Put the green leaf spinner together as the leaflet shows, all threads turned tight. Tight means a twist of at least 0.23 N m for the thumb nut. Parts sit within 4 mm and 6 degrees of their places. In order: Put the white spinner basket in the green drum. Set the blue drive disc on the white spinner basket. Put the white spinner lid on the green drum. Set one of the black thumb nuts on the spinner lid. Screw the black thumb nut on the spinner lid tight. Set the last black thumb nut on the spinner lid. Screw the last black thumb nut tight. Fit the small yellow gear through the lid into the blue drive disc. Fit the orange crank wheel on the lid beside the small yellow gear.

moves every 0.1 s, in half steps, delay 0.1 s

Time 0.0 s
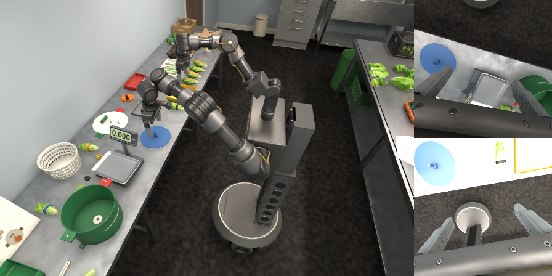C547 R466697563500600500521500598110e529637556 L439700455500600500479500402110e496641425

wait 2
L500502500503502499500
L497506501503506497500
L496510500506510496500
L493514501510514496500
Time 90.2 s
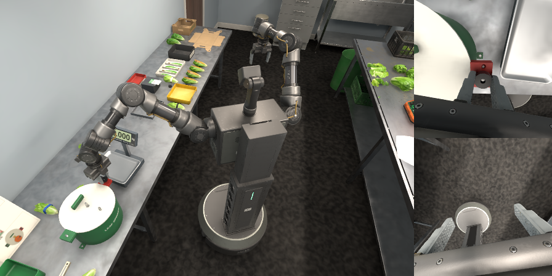C547 R592697616500600500597500526110e615637557 L379744408500600500555500583027e422646451

L500500500500618500500
L500500500500620500500
L500500500500620500500
L500500500500618500500
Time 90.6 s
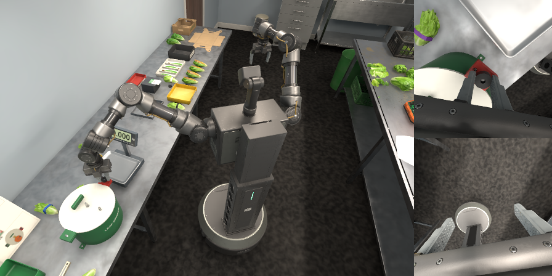C547 R592697616500600500597500526110e615638557 L379744408500600500599500511027e417651455

L500500500500618500500
L500500500500610500510
L500500500500572500500
L501500498500526500500
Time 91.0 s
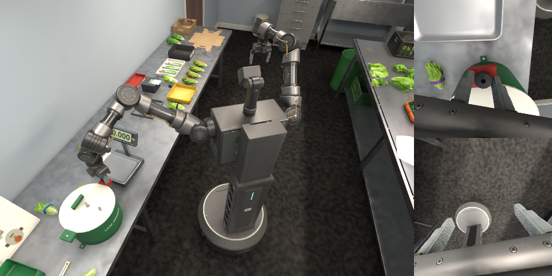C547 R592697616500600500597500526110e615638557 L378744408500600500577500436037e414656458

hold
hold
hold
hold
L502500501500452500500e503496499
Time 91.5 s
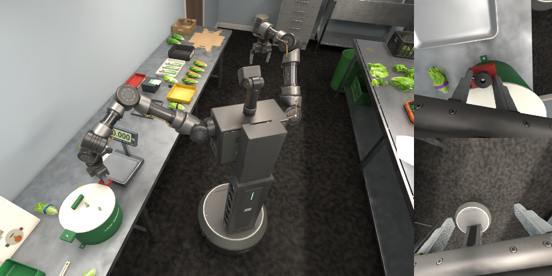C547 R592697616500600500597500526110e615638557 L379744408500600500573500432037e413657458

L502500501500402500500
L500500500500382500500
L500498500500382500500
L500498500500380500500
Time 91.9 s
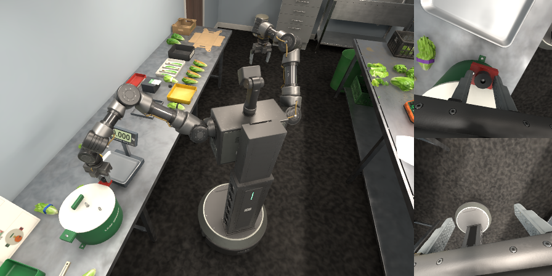C547 R592697616500600500597500526110e615638557 L378745408500600500600500492037e415654457

L502500501500380500500
L500500500500382500500
L500500500500380500500e518482482
L500498500500380500500
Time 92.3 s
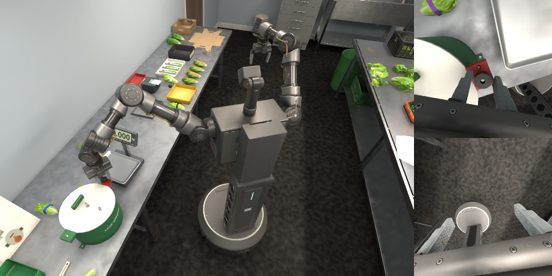C547 R592697616500600500597500526110e615638557 L379745408500600500570500571037e420648453

L500500500500382500500
L500498500500382500500
L500498500500382500500
L500500500500380500500e517486479
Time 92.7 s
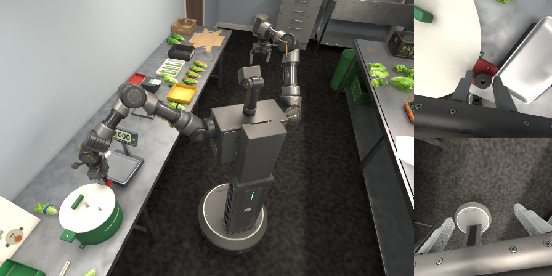C547 R592697616500600500597500526110e615638557 L379745408500600500490500600037e424644447

L501500498498382499500
L500500500500382500500
L500500500500380500500
L502498501500380500500
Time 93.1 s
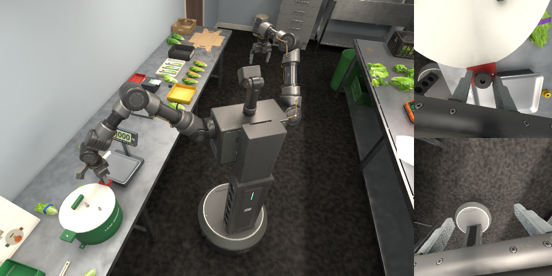C547 R592697616500600500597500526110e615638557 L378745408500600500418500557037e428642442

L502500501500380500500e515496474
L500500500500382500500
L500500500500382500500
L500498500500382500500
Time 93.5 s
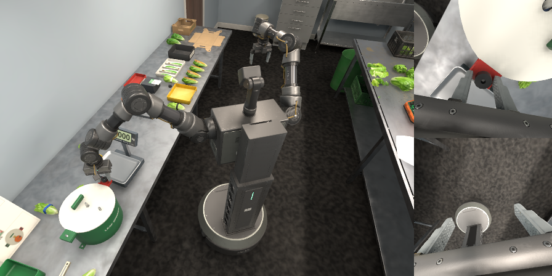C547 R592697616500600500597500526110e615638557 L379745408500600500404500474037e432640435

L500500500500380500500
L500500500500380500500e509504471
L500500500501390498462
L500500500501432498500
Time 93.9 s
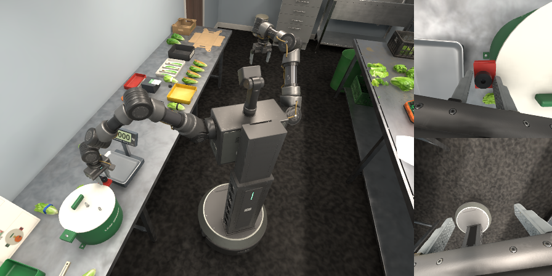C547 R592697616500600500597500526110e615638557 L379745408500600500458500409037e436641428

L500500500500474500500
hold
hold
hold
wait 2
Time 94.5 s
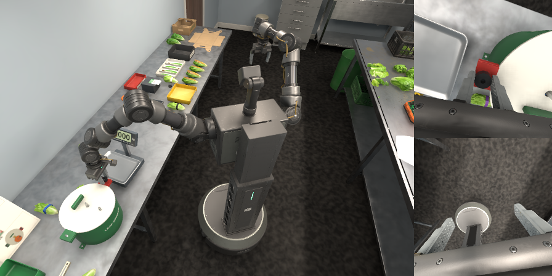C547 R592697616500600500597500526110e615638557 L379745408500600500478500402028e436641426

L500498500500548500500
L500500500500598500500
L500500500500616500500e487494538
L500500500500616500500
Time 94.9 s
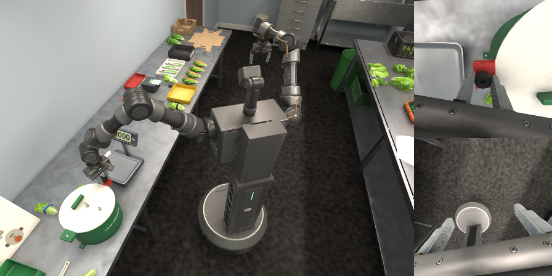C547 R592697616500600500597500526110e615637557 L379745408500600500437500422028e435641428

L500500500500618500500
L500500500500620500500
L500500500500620500500e483502536
L500500500500618500500
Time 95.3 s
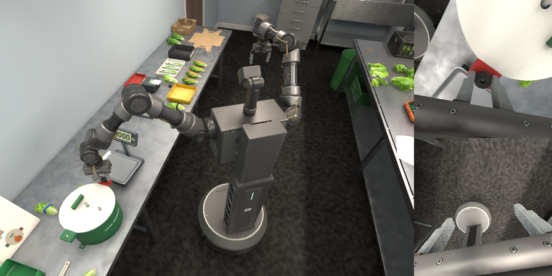C547 R592697616500600500597500526110e615638557 L379745408500600500400500497028e432641435

L500500500500618500500
L500500500500620500500
L500500500500618500500e478510532
L500500500500618500500
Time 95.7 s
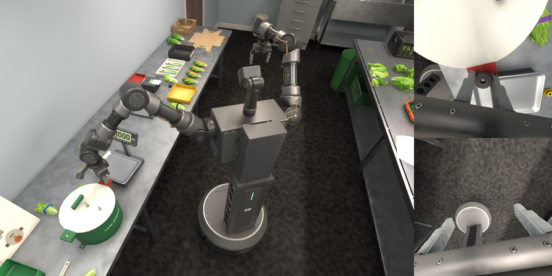C547 R592697616500600500597500526110e615638557 L379745408500600500434500575028e428642442

L500500500500620500500
L500500500500620500500
L500500500500618500500e479520526
L500500500500620500500
